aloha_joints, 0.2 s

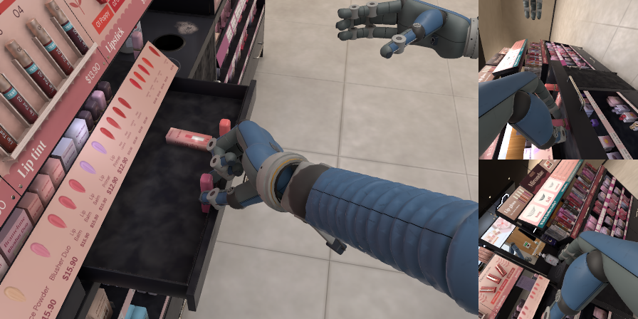R joints 130 48 -8 138 -32 88 63, 611 -425 198, 86 51 -7, 50 -86 -12, 154, tips 26 -17 196, 37 167 199, 7 168 200, -22 168 194. L joints 106 16 45 85 -20 10 -99, 868 -23 78, 73 -3 -68, -2 100 -7, 10, tips 26 -49 198, 29 -101 200, 11 -70 109, -19 -66 96. Torso joints 335. Camera 703 557 773, 14 -68 -72, -98 -20 0
[1.849, 0.283, 0.789, 1.478, -0.352, 0.173, -1.736, 0.07, 0.026, -0.049, 0.198, 0.029, -0.101, 0.200, 0.011, -0.070, 0.109, -0.019, -0.066, 0.096, 2.270, 0.844, -0.137, 2.412, -0.565, 1.529, 1.108, 1.00, 0.026, -0.017, 0.196, 0.037, 0.167, 0.199, 0.007, 0.168, 0.200, -0.022, 0.168, 0.194, 0.335]

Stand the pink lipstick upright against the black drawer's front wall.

[1.940, 0.296, 0.742, 1.595, -0.315, 0.222, -1.721, 0.19, 0.026, -0.033, 0.198, 0.027, -0.117, 0.200, 0.011, -0.070, 0.112, -0.019, -0.065, 0.102, 2.271, 0.845, -0.138, 2.414, -0.566, 1.531, 1.108, 1.00, 0.026, -0.017, 0.196, 0.037, 0.167, 0.199, 0.007, 0.168, 0.200, -0.022, 0.168, 0.194, 0.335]
